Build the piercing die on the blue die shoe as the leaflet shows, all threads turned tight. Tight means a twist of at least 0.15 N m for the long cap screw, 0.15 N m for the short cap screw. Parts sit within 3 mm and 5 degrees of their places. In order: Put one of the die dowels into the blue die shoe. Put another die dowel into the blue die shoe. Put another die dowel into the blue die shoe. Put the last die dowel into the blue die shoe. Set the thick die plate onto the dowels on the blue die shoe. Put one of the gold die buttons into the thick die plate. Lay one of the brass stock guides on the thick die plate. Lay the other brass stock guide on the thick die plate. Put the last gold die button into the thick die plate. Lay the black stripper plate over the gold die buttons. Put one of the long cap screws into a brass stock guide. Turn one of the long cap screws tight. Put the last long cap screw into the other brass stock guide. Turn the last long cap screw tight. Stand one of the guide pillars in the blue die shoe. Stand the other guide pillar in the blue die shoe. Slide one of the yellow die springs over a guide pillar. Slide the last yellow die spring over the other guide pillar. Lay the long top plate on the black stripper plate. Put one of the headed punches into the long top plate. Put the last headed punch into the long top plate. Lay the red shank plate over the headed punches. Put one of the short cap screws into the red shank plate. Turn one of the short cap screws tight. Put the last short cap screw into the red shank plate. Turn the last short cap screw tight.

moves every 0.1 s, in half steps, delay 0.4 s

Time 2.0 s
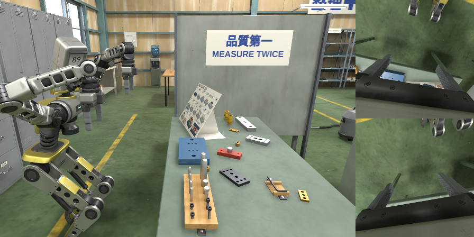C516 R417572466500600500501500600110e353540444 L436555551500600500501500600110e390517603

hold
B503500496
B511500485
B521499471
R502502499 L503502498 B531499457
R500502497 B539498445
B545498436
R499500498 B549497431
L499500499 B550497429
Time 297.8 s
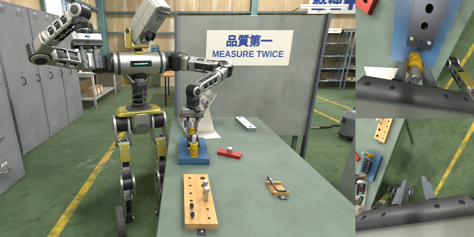C516 R415519481517596476419500441033e347505513 L519607537499600501400499502031e568529584

hold
L500504500500500500515
L500500500
L500486500
L500468500
L500454500
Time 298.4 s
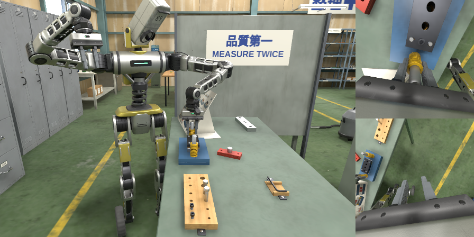C516 R415519481517596476419500441033e347505513 L519609537500600500400500502031e568529584

L500442500
L498430501
L504426502500500500536
L527444504
L549468506
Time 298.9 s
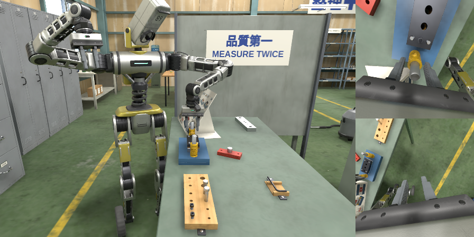C516 R415519481517596476419500441033e347505513 L519601537500600500400500502046e569526586

L570476508
L583474510500498500500
L592470511
L597470512
L600472517500498500500
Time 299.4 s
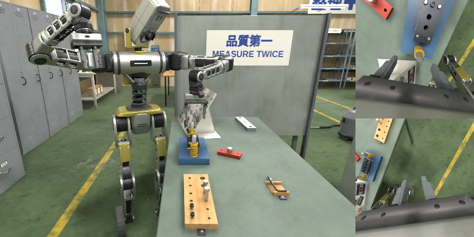C516 R415519481517596476419500441033e347505513 L526587538499600500400499502082e571521596

L600478525
L598484531502498499500
L595490538502498499500
L595496545
L592500552499498498500
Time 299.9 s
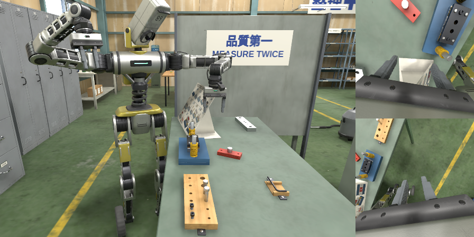C516 R415519481517596476419500441033e347505513 L553579542499600500400499500082e572519613

L588500559
L582500566500498500500
L576500572502498499500
Re502500499 L571502578502498499500e482510545
L564508582
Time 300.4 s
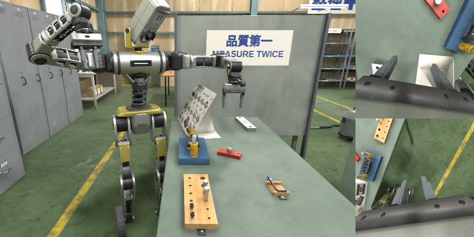C516 R415519481517596476419500441033e347505513 L579577554499600500400499499082e569520627

L558516584499498498500
L551530584
L543544582500496500500
L533558579
L527568576e482508527
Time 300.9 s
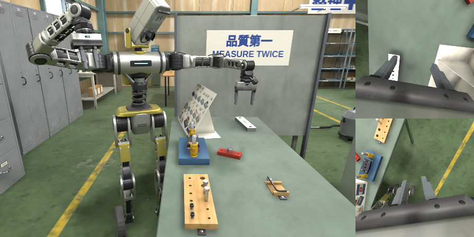C516 R415519481517596476419500441033e347505513 L599578575499600500400499497082e564522640

L522570572501498497500e487508521
L521568568e490506514
L519564564500498500500e494506509
L516558557500498500500
L513548549
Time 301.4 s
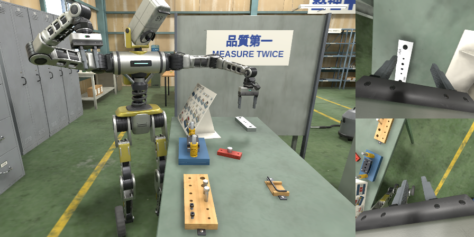C516 R415519481517596476419500441033e347505513 L609593597499600500400499495082e560523648

L512538540
L509532532
L508524523500498500500
L503512512
hold
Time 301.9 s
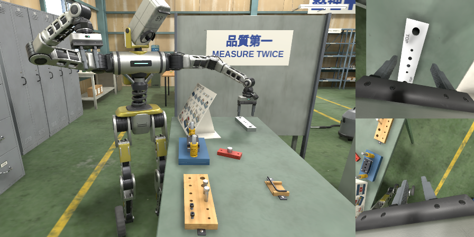C516 R415519481517596476419500441033e347505513 L614610614500600500400500494082e559524648

L500500500
hold
L500504500
L500520500
L501538502499500498500
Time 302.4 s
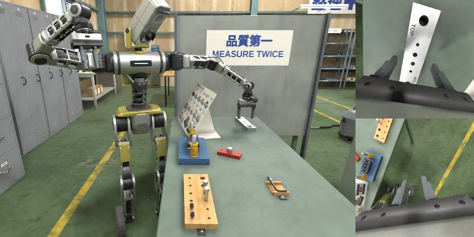C516 R415519481517596476419500441033e347505513 L615613617500600500400500493082e560524648

L502542503
L502536503
L501528502e513496477
L501522502e513494477
L501512502
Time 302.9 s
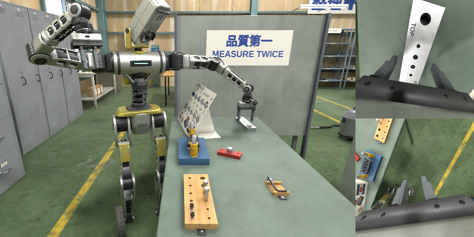C516 R415519481517596476419500441033e347505513 L615620617500600500400500493082e562525645

L501504502
hold
hold
L500500500500500500460
L500500500500500500460
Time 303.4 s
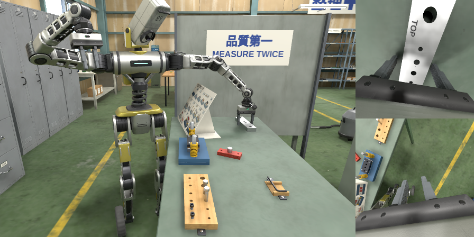C516 R415519481517596476419500441033e347505513 L615625618500600500400500493082e564524640

L500500500500500500460
L500500500502500499490
L500498500502500499490
L500494500500500500490
L500488500
L502480499
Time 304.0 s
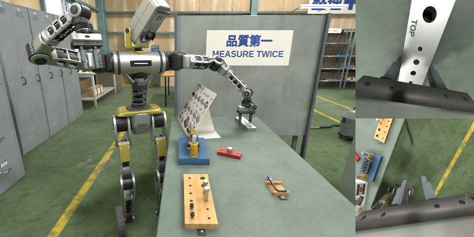C516 R415519481517596476419500441033e347505513 L615625618500600500400500493057e564524640

L499470496e496488512
L496462479
L492452459500502500500
L487444441
L485440433
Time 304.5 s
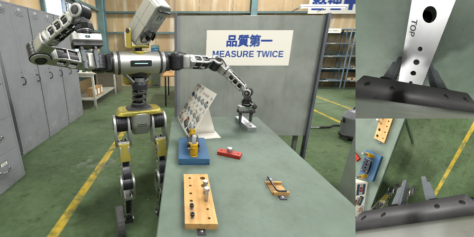C516 R415519481517596476419500441033e347505513 L615623618500600500400500493058e563523642

L482434426
L481430421500502500500
L482430418
L481432417497504499500
L477436415
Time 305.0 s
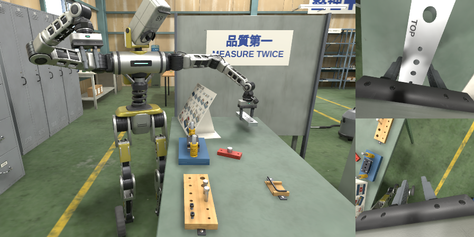C516 R415519481517596476419500441033e347505513 L612610604500600500400500494058e562520644

L470444412
L462458410500502500500
L456470409
L449482409
L443490411498502501500
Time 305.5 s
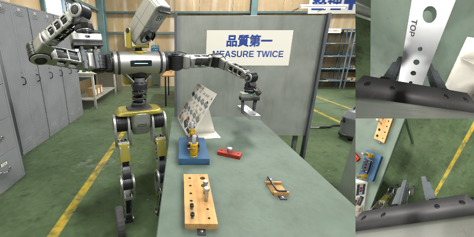C516 R415519481517596476419500441033e347505513 L606592582501600500400501496058e566520637

L440494413498504501500
L437494417500504500500
L431494421e511498440
Re499496503 L422494427500502500500e508494440
L419494432
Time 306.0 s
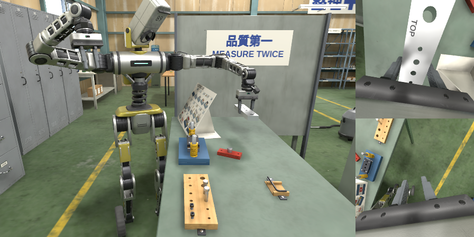C516 R415519481517596476419500441033e347505513 L593588557500600500400500497058e570521623

L417492437498502501500
L412494441498504501500
L410494444
L407494451500502500500
L406494457500502500500
